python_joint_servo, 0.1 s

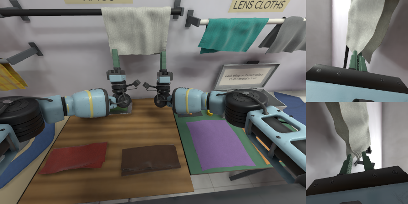R joints 106 15 -108 69 -67 -95 39, 671 -94 1132, 50 -2 87, -87 1 50, 30. L joints 110 19 -110 75 -66 -95 38, 666 113 1153, 50 0 86, 86 1 -50, 2. Torso joints 407. Base. Head -5 45. Camera 194 -7 1315, 70 -6 -71, -9 -100 0
right.servo_j([1.854, 0.257, -1.882, 1.203, -1.174, -1.663, 0.678])
right.gripper.move(0.030)
left.servo_j([1.921, 0.337, -1.917, 1.317, -1.143, -1.654, 0.666])
left.gripper.move(0.002)
torso.move(0.407)
base.move(0.000, 0.000, 0.000)
head.move(-0.086, 0.787)

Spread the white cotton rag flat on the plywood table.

right.servo_j([1.861, 0.259, -1.877, 1.210, -1.171, -1.656, 0.673])
left.gripper.move(0.000)
